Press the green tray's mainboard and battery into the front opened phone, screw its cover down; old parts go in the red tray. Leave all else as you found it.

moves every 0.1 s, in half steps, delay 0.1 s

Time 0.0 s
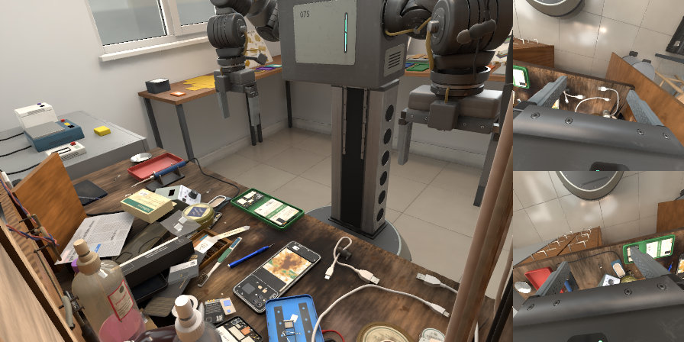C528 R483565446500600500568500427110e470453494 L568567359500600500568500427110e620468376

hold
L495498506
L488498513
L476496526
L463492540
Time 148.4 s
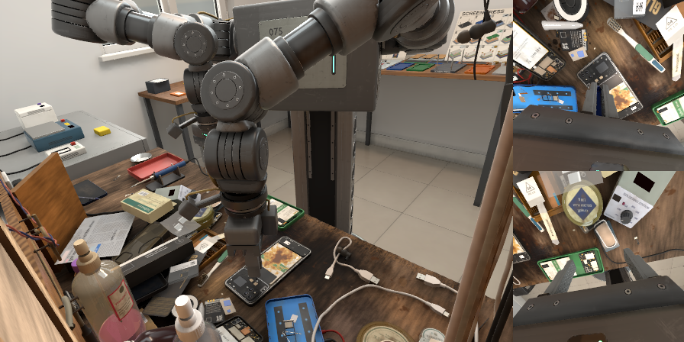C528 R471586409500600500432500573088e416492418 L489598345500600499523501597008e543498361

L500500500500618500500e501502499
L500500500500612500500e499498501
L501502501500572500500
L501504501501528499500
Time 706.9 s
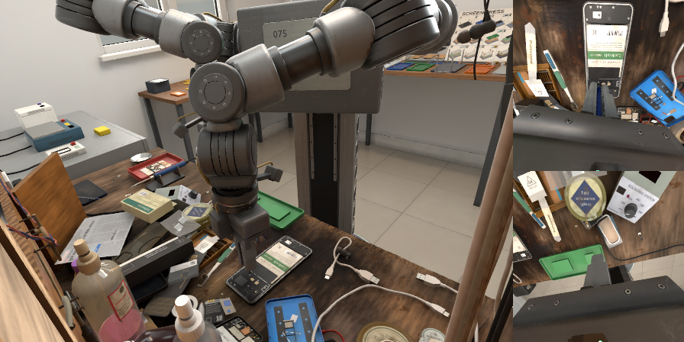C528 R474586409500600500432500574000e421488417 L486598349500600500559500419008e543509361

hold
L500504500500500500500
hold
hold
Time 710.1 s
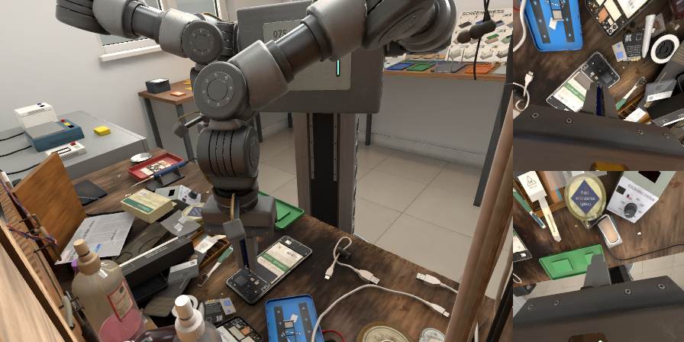C528 R474586409500600500432500574000e421488417 L486598349500600500404500529008e541501363

L501506501501622501500e503502497
L501506501501622501500e499504499
L500506500501620499500e500504500
L499506501501620499500e497510500
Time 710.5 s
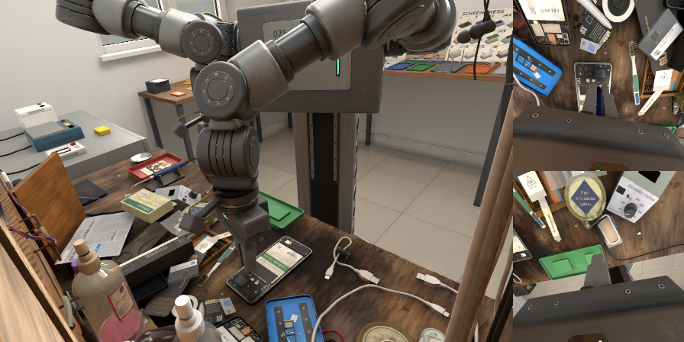C528 R474586409500600500432500574000e421488417 L486598349500600500458500591008e541501363

L500506503500620500500
L501506501500620500500e501502499
L501506501500620500500e500508497
L500506500501620499500e499508499
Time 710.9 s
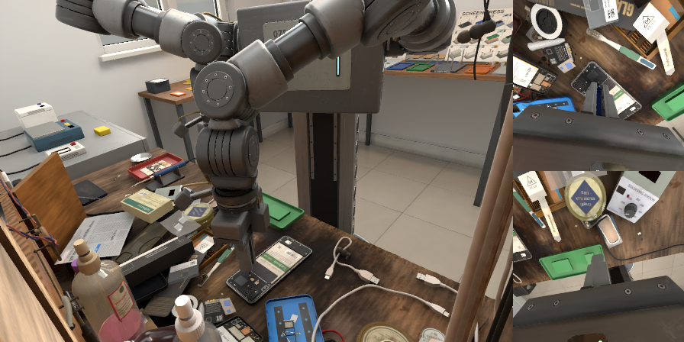C528 R474586409500600500432500574000e421488417 L486598349500600499540501592008e540500364

L500506500501612499500e497498503
L500506500501574499500
L501506501500532500500
hold
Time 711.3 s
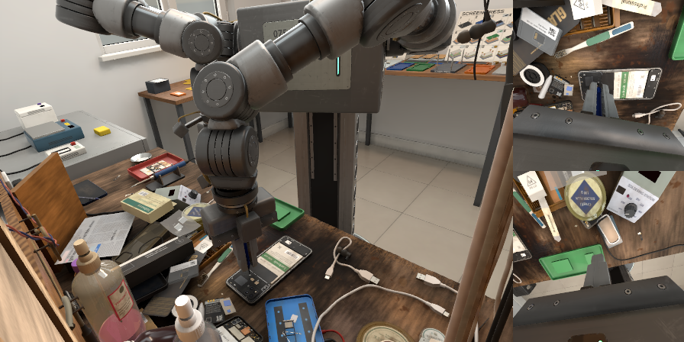C528 R474586409500600500432500574000e421488417 L486598349500600500590500543008e540500364

hold
hold
L500502500
L500498500501492499500
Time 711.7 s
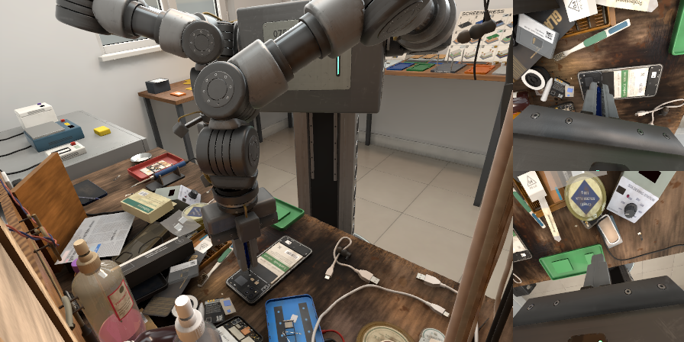C528 R474586409500600500432500574000e421488417 L486598349500600499592500540008e540500364

L500496500503454500500
L500496500501410501500
L501498499500386500500
L501500501499382499500
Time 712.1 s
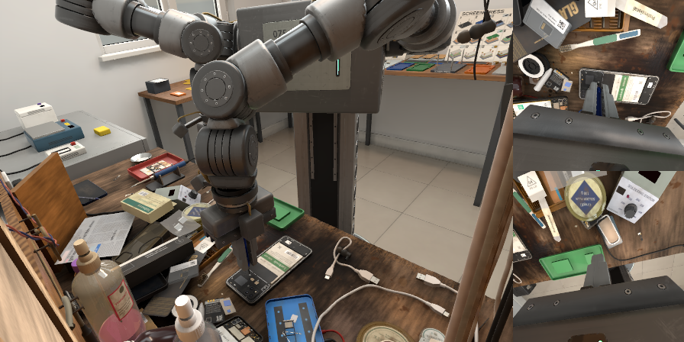C528 R474586409500600500432500574000e421488417 L486598349500600500574500567008e541502363

L500500500499382499500
L500500500500382500500
L500500500500382500500e505516494
L500500500500382500500e501504499
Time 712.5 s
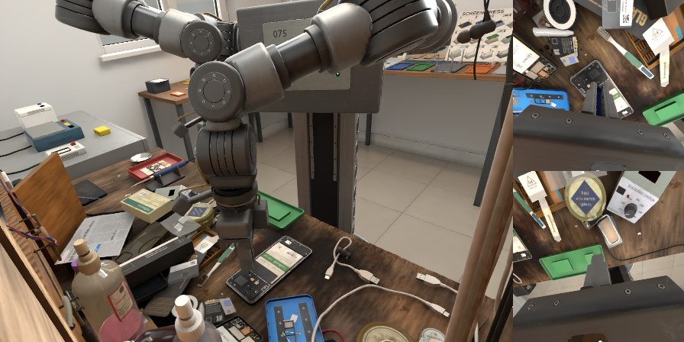C528 R474586409500600500432500574000e421488417 L486598349500600500500500600008e542508361

L499500501500382500500e500500500
L499500501500382500500e500500500
L500500500500382500500e500498500
L501500499500382500500e499494501
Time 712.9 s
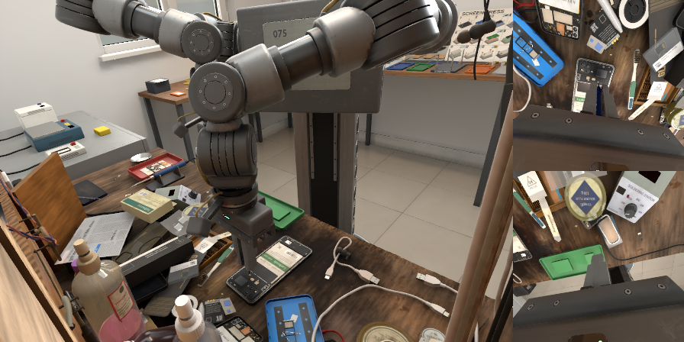C528 R474586409500600500432500574000e421488417 L486598349500600500425500566008e543509360

L501500501500384500500
L500500503500382500500e500502500
L500500500500380500500e499496501
L500498497500382500500e499496501
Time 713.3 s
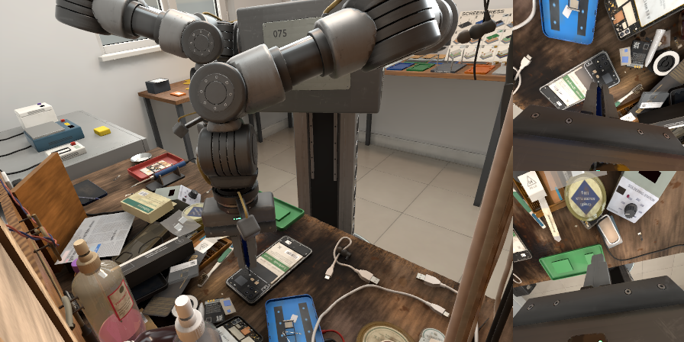C528 R474586409500600500432500574000e421488417 L486598349500600500401500489008e543509360

L500498500500380500500e500500500
L501500501500382500500e500500500
L500500500500382500500e500500500
L500500500500382500500e500502500
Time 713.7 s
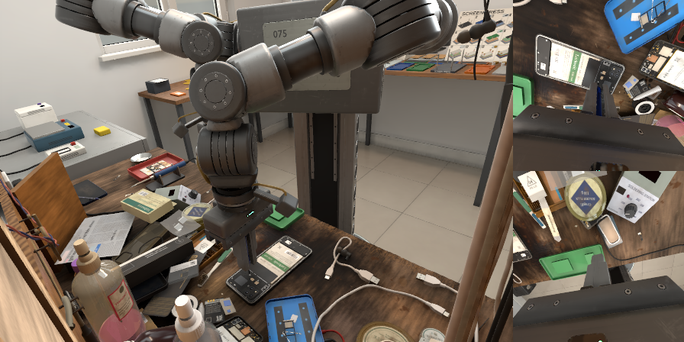C528 R474586409500600500432500574000e421488417 L486598349500600500443500418008e543508360

L500500500500382500500e500500500
L501500501500382500500e500500500
L500500500500382500500e500502500
L500500500500390500500e499500501
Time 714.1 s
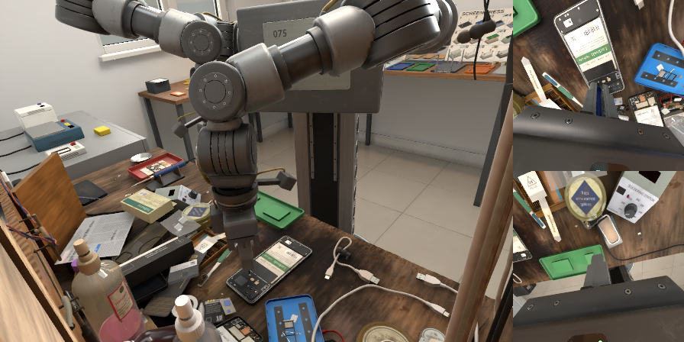C528 R474586409500600500432500574000e421488417 L486598349500600499523499403008e543508360

L500502500500428500500
L500504500500470500500
L501506501
L500502500
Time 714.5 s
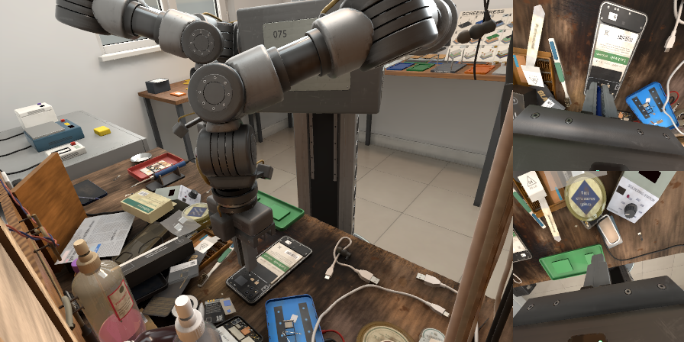C528 R474586409500600500432500574000e421488417 L486598349500600499569499428008e542509361

hold
hold
hold
L500504500500508500500
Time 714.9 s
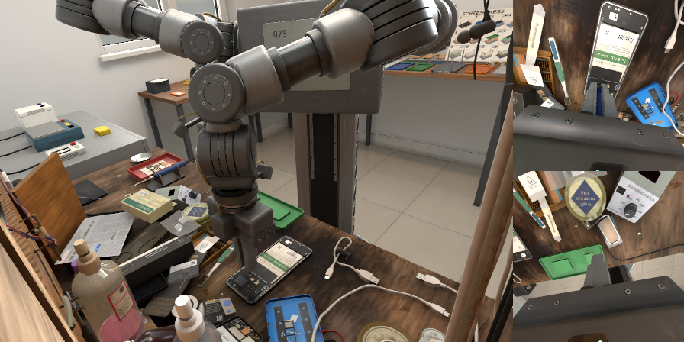C528 R474586409500600500432500574000e421488417 L486598349500600499569499428008e542509361

L500504500501516501500
L500506500500522500500
L500506500500530500500e497490503
L500506500500560500500
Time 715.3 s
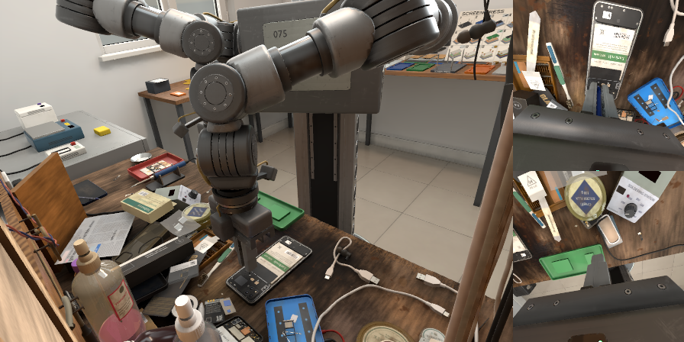C528 R474586409500600500432500574000e421488417 L486598349500600499561500420008e542509361

L500506500500590500500
L500506500500608500500
L500506500500612500500e492472512
L500506500500612500500e491480510
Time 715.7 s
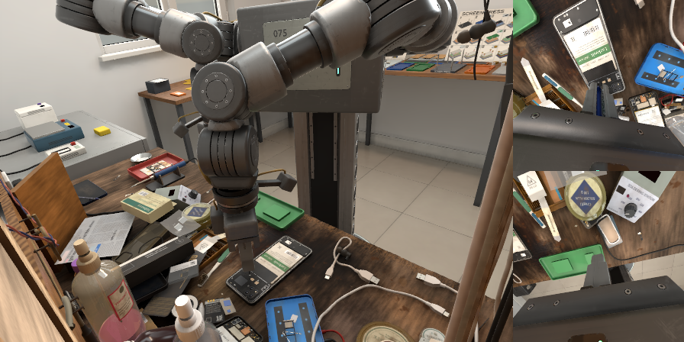C528 R474586409500600500432500574000e421488417 L486598349500600500502500400008e542504362

L500506500500614500500
L500506500500612500500e497496503
L500506500500612500500e501504499
L500506500500612500500e499508499
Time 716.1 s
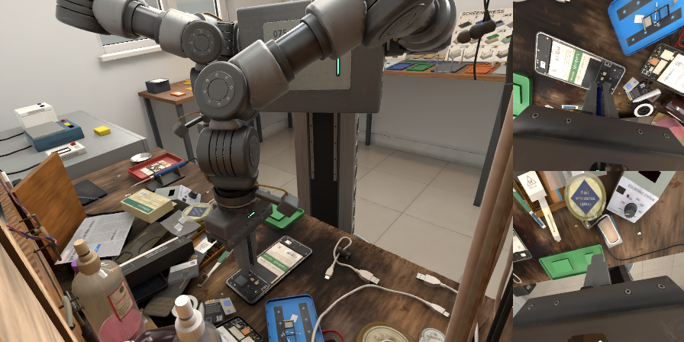C528 R474586409500600500432500574000e421488417 L486598349500600500431500428008e541500363

L500506500500614500500e497504500
L500506500500612500500e501504499
L500506500500606500500e501504499
L499506501500568500500
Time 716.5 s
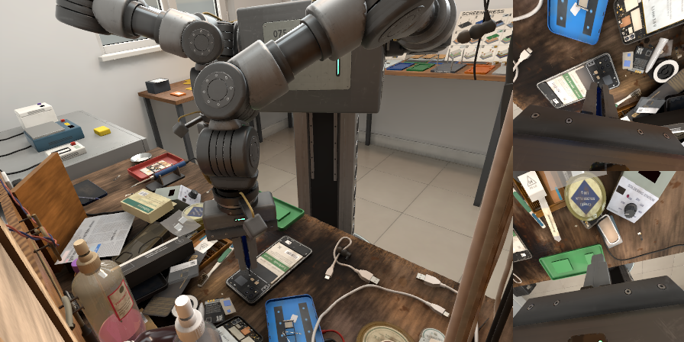C528 R474586409500600500432500574000e421488417 L486598349500600500400500498008e541501363

L499506501500530500500
hold
hold
L500506500503548500500e499508499
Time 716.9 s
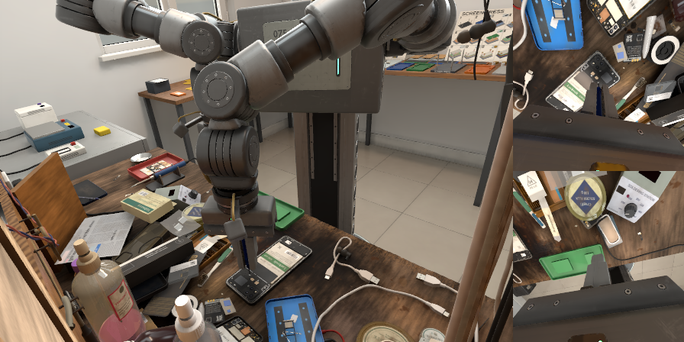C528 R474586409500600500432500574000e421488417 L486598349500600500402500519008e540501364

L500506500503594500500e503506497
L499506501500618500500e501504499
L500506503500618500500e500502500
L499506501500620500500e501506499
